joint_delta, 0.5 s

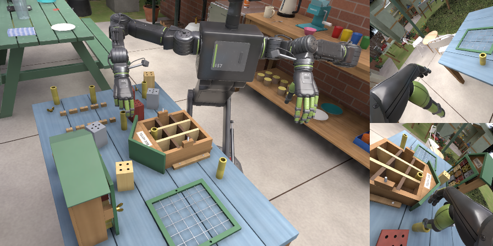R joints 72 110 -77 122 95 -46 -3, 342 -442 121, 1 0 -100, 97 25 1, 43, tips 15 17 125, 23 75 125, 6 75 125, -10 40 66, -21 39 60. L joints 107 45 -84 109 -105 87 -116, 500 161 267, 0 0 -100, -100 0 0, 96, tips 15 12 123, 21 -106 124, 4 -106 125, -13 -107 122, -28 -104 102. Torso joints 360. Base. Camera 1280 -285 771, -80 7 -60, 3 100 8

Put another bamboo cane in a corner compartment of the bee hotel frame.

R476557501545376520717499t500500500i500500500m500500500r500500499l500500499 B500500500
